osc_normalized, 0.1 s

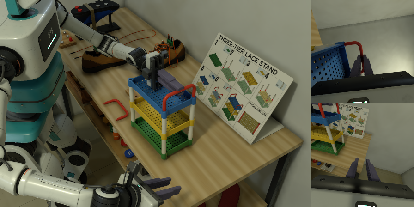R 586 -444 162, 61 60 -52, 70 -71 0, 30. L 604 -159 301, 60 -80 2, -1 2 100, 11. Camera 577 -1042 979, -5 77 -64, 100 5 -1

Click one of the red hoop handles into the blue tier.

[0.000, 0.000, 0.000, 0.000, 0.000, 0.000, 0.53, 0.002, -0.001, 0.037, -0.007, -0.012, 0.000, 0.60]
